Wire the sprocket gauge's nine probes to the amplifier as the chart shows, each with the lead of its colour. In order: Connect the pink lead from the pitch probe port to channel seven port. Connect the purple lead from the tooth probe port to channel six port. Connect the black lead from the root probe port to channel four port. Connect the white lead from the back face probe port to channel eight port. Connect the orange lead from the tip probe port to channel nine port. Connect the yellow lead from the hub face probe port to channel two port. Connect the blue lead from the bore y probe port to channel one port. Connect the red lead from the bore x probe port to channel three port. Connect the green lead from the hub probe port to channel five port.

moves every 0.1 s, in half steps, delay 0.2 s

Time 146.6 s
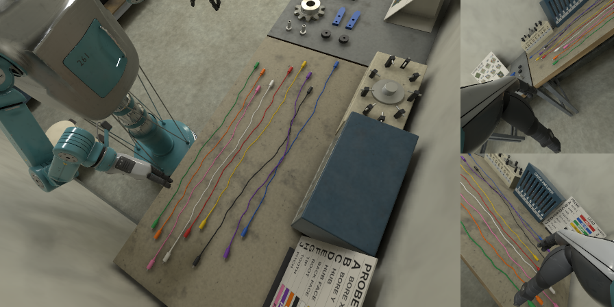C566 R420660303500600500594500465096t515488623i521606624m504606625e339655308 L452668498500600500406500535096t515512623i521394624m504394625e370656524

hold
Lm500502500
Li498500500m500519499
Li496500500m500544485
Li495500500m501555462
Lm502542456
Li498500500m502519468
Lm501505486
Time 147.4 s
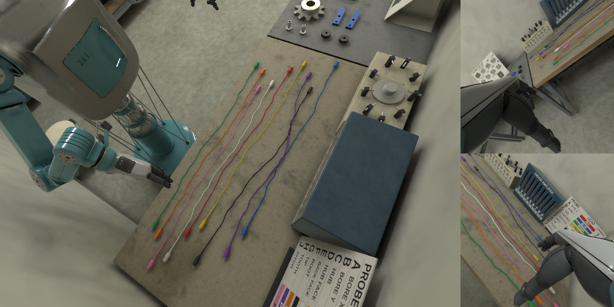C566 R420660303500600500594500465096t515488623i521606624m504606625e339655308 L452668498500600500406500535074t515512623i516395624m505452592e370656524

Lm500501493
Lm500500495
Rm500498500
Ri498500500m500481499
Ri496500500m500456485
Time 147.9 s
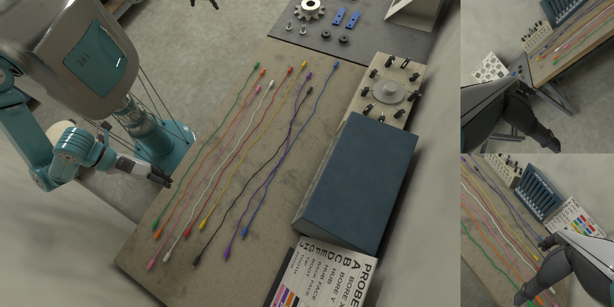C566 R420660303500600500594500465096t515488623i521606624m504606625e339655308 L452668498500600500406500535072t515512623i516395624m506456575e370656524

Ri495500500m501444462
Rm502458456
Ri498500500m502481468
Rm501496486
Rm501499493
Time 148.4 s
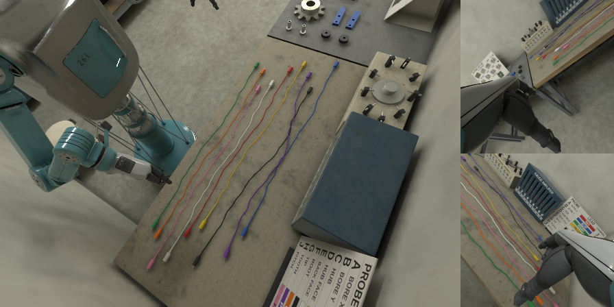C566 R420660303500600500594500465072t515488623i516604624m505545586e339655308 L452668498500600500406500535072t515512623i516395624m506456574e370656524

Rm500500495
B503501499
B511505495
B523509491
B534513487
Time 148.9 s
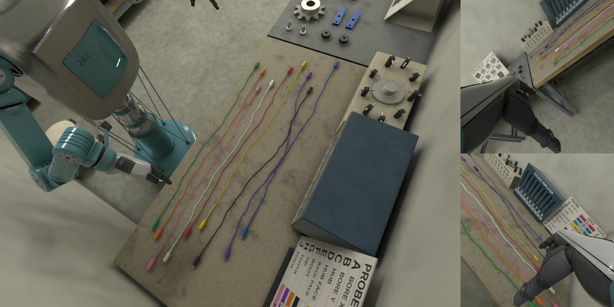C566 R420660303500600500593500464072t515488623i516605624m506544574e341655308 L454667498500600500407500536072t515512623i516395624m506456574e373656523

B543517483
B550519480
B555521478
B557522476
B558522476
